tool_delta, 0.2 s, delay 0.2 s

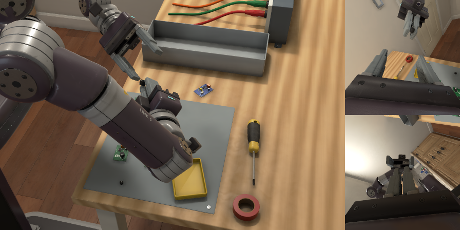R -63 601 655, -19 18 97, -54 80 -25, 10. L -78 611 749, 57 19 -80, -67 67 -32, 68. Camera 890, -2 72 69, 100 2 0

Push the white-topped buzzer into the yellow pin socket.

R500500500500500500490 L441487483490440514500
